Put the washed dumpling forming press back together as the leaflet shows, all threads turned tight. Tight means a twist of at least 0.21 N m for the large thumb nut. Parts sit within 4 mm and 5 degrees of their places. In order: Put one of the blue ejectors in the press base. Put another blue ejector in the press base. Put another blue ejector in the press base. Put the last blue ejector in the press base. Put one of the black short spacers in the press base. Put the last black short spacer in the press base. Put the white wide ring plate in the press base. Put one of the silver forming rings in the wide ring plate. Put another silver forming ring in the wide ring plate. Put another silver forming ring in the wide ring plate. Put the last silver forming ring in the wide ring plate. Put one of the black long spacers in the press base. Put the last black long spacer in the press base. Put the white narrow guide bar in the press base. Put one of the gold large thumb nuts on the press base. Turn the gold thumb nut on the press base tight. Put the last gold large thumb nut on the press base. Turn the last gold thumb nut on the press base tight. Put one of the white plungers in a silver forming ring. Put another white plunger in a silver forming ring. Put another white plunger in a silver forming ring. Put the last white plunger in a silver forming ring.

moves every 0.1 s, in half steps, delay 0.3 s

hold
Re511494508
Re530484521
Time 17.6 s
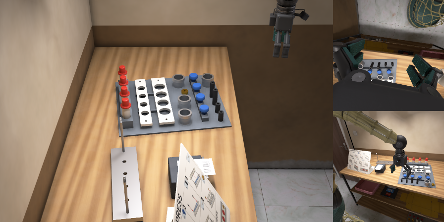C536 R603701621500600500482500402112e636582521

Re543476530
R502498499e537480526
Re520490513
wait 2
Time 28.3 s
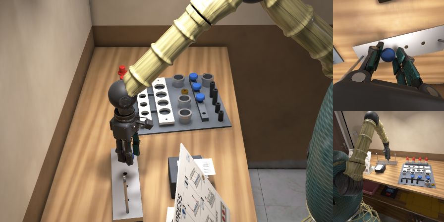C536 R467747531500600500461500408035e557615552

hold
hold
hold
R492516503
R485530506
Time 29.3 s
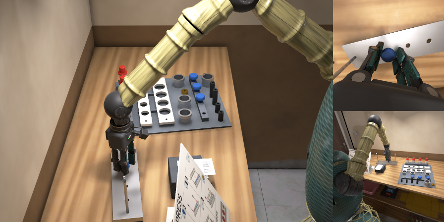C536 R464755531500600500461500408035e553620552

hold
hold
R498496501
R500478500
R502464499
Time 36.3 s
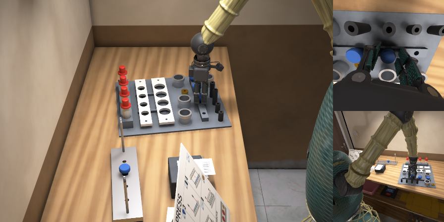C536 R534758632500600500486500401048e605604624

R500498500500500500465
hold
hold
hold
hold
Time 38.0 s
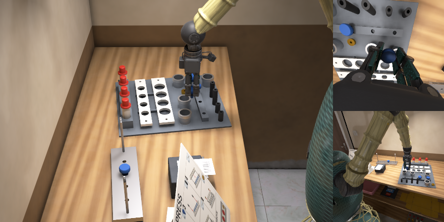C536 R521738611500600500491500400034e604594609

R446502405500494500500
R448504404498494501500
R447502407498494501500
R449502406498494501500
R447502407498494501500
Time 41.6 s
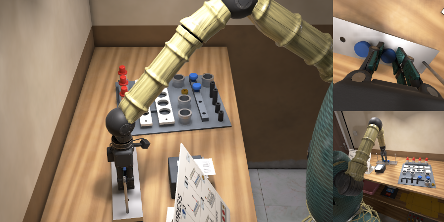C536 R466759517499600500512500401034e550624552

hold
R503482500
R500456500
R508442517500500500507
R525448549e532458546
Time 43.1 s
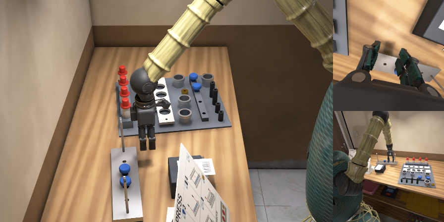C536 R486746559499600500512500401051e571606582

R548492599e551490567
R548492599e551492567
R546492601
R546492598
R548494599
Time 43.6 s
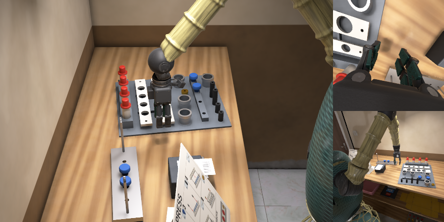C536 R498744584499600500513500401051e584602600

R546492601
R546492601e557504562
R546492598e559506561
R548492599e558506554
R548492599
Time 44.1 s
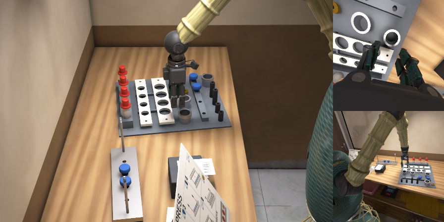C536 R512742611499600500513500401051e600601617

R545492599
R545492599
R542500589
R533512570
R519522546e513520528
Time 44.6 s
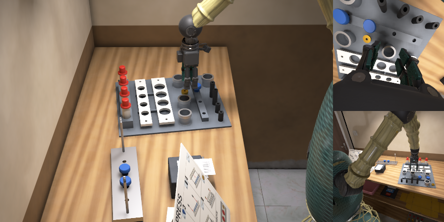C536 R526740641500600500513500401051e616604631

R507522520e502518519
R504518505e492508506
R502510499500500500500e492502499
hold
R499500498
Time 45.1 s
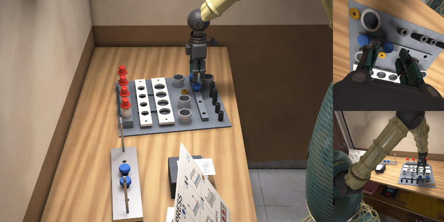C536 R531745652500600500513500401051e620608638

hold
hold
hold
R499526498500498500497
R497550500
R498554501
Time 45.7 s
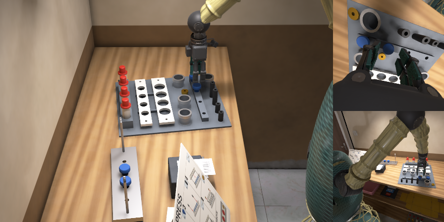C536 R532746652500600500513500401051e620608638

R500542500
R502524496
R500510497
R499504498
hold
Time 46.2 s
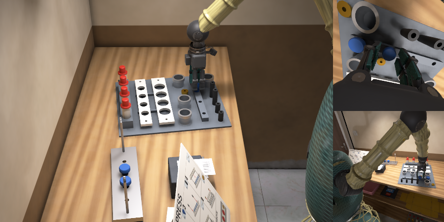C536 R531757653500600500514500401048e613613639

hold
R502498499500500500460
R502498499500500500460
R500500500500500500460
R500500500500500500490
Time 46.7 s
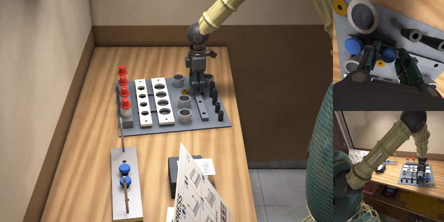C536 R531758652500600500514500401048e613613639

R499500498500500500490
R499500498502500499490
hold
R500500500500500500500
hold
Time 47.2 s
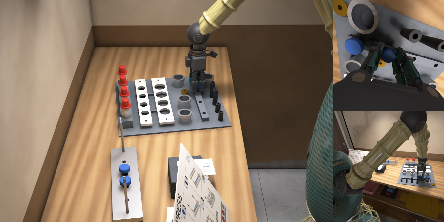C536 R531758652500600500514500401034e613613639

hold
hold
R499472498
R499442496e531476491
R494416489e539466485
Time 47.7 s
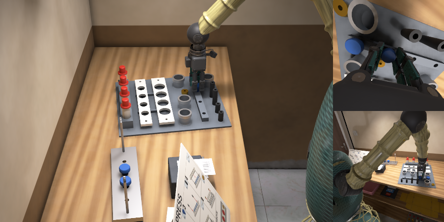C536 R531758653500600500514500401034e613613639

R486408475e531462474
R468422451e505464464
R454446429e479472458
R446464415e462478453
R445474411e458484454
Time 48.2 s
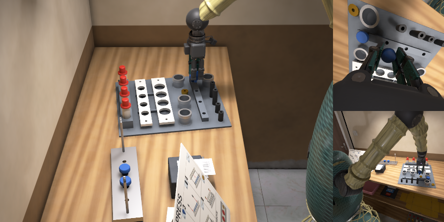C536 R528738647500600500514500401034e619605633

R445476411e455486454
R444476412e455488454
R442476411e455490454
R444476412498502501500e457492453
R446476413e457494453
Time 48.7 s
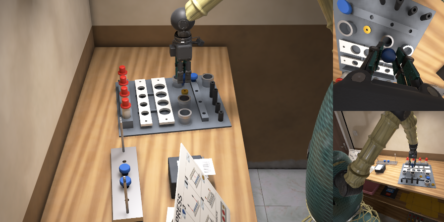C536 R511729621500600500514500401034e607599620

R445478411e457496453
R442476411e455498451
R444476412500500500500e456500448
R446478413e459502449
R444478412
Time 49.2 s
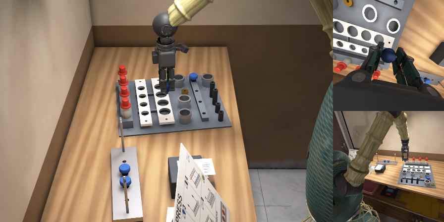C536 R497723599500600500513500401034e595598606

R444476412
R444476412
R445476411
R445478411
R445480411e460516450
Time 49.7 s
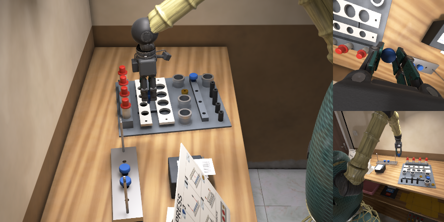C536 R481717576500600500513500401034e583599590

R446488413498502501500
R451516422
R457548433
R473580458
R490598483
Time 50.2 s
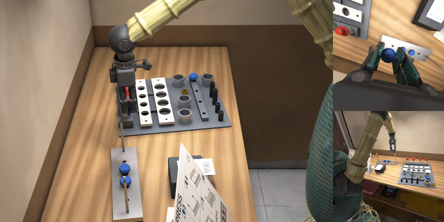C536 R465715550501600500512500401034e571604575

R499604498
R501602502e462542503
R503590500e468538504
R503570500e474530499
R503544500
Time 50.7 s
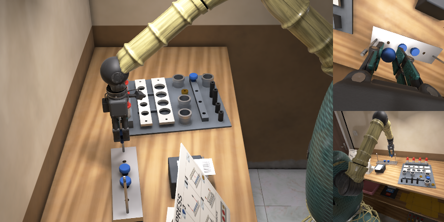C536 R462739546500600500512500401034e558615571

R501524502
R501512502
R500506500
hold
R500500500
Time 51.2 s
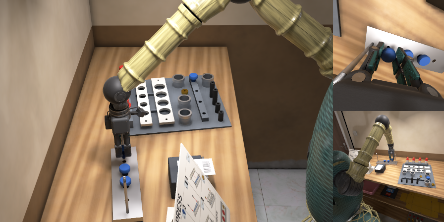C536 R462751546500600500512500401034e554621571

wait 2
R502512499
R502522499
R500524500
R500520500
R502520499501500502500
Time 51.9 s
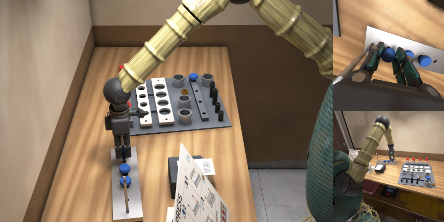C536 R462753546500600500512500401034e553622570

R502518499
R499512498
R500506500
hold
hold
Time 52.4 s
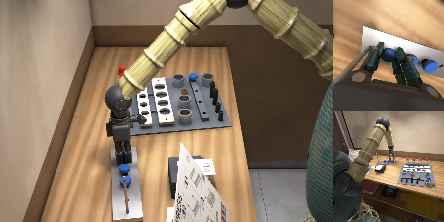C536 R462758546499600500512501401034e551624569

R500506500502500499510
hold
hold
hold
R500482500
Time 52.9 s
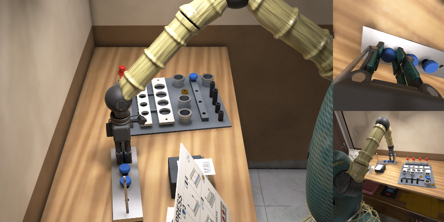C536 R462759546500600501512501401042e551624569

R500458500
R500430500
R502410499
R500398500e538456514
R500394500e538458514
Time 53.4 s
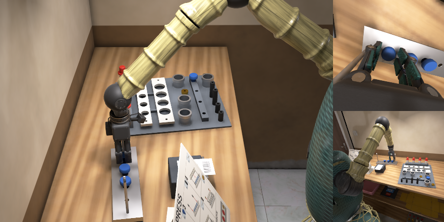C536 R462751547500600501512501401044e554620569

R501394504499500498500e540460510
R503396508
R512412526500500500507
R529442558
R542476581
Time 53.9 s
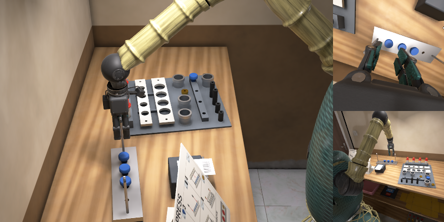C536 R463722547499600500512501401044e566608572

R544500592499500498500
R547516592e535490566
R547520592e537492565
R547520592e537494559
R549520591e535496556
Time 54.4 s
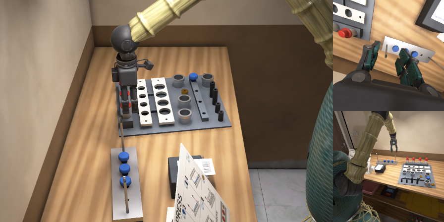C536 R472716565499600500512500401051e577601585

R549520591e537496555
R547518592e537498555
R546518591e538502554
R547520592
R547520592
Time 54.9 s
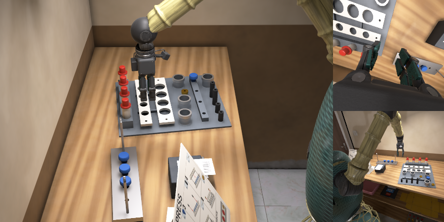C536 R486721590500600500512500401051e588600602

R549518591
R547518592500498500500
R547520592e541512554
R546520591e540514553
R546518591e540514550
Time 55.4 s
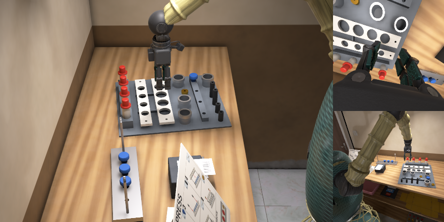C536 R499727616500600500512500401051e599602616

R549518591e541514547
R548518589e539516545
R547520592e539520545
R546520591e540522543
R547520592e540522543
